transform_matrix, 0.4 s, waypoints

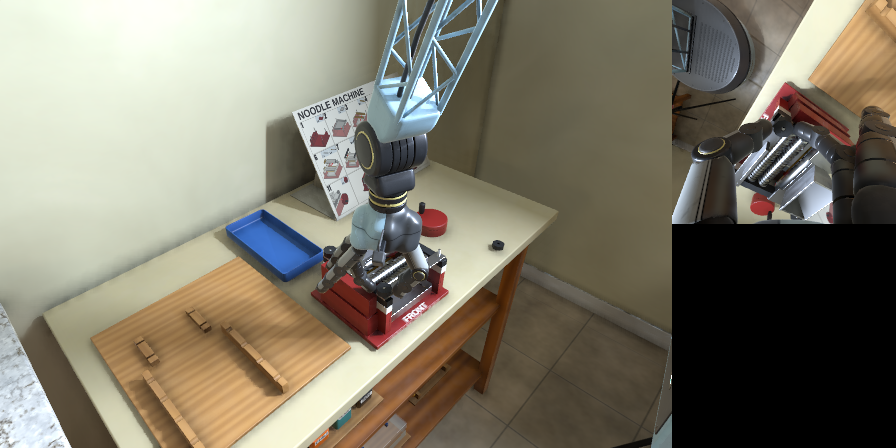R 572 68 130, 0 -1 -100, 93 36 0, 29, tips 0 -28 175, 30 107 171, 0 25 178, -30 107 171. Base. Camera 275 586 697, 50 -64 -59, -80 -60 -3
matrix: -0.359 0.933 -0.001 0.572 0.933 0.359 -0.005 0.068 -0.004 -0.003 -1.000 0.130; gripper: 0.029; thumb: 0.000 -0.028 0.175; index: 0.030 0.107 0.171; middle: 0.000 0.025 0.178; ring: -0.030 0.107 0.171
base: 0.000 0.000 0.000

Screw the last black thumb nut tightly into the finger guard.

matrix: -0.358 0.934 -0.002 0.571 0.934 0.358 -0.006 0.065 -0.005 -0.003 -1.000 0.141; gripper: 0.041; thumb: 0.000 -0.033 0.175; index: 0.030 0.120 0.161; middle: 0.000 0.031 0.178; ring: -0.030 0.124 0.158
